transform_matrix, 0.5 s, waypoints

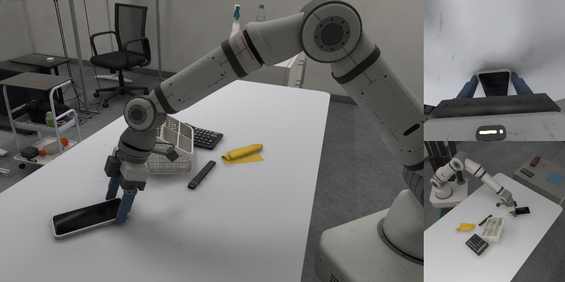R 362 608 16, -4 37 -93, -100 -7 1, 75. Camera -256 676 493, 80 -38 -46, -42 -91 3
matrix: 0.062 -0.997 -0.036 0.362 -0.926 -0.071 0.371 0.608 -0.373 0.011 -0.928 0.016; gripper: 0.075

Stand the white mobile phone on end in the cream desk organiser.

matrix: 0.066 -0.997 -0.028 0.362 -0.923 -0.072 0.378 0.608 -0.379 0.001 -0.925 0.024; gripper: 0.065
